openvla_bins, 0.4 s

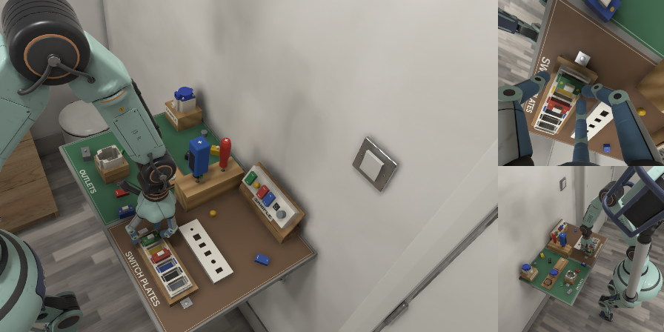R -233 161 1052, -14 68 72, 82 -33 46, 43, tips 0 -60 147, 11 4 144, -15 9 147. Base. Camera 1776, 14 -66 -74

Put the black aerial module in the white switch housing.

122 81 150 124 153 156 83 128 128 128 130 131 129 128 128 128 128 128 128
